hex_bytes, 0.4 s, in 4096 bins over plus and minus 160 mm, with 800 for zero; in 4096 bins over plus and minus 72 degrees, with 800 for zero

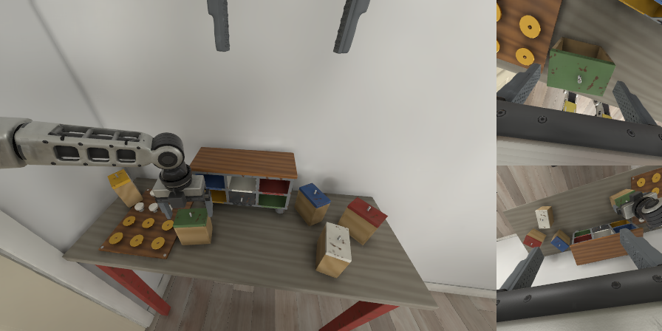R 33 4 213, 0 100 0, -99 0 16, 110. L -166 401 294, 0 100 0, 100 0 6, 104. Base. Camera 530, 0 62 79, 100 0 0

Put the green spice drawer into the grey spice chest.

8008008008008008000008067FF94E8008008000D1800800800
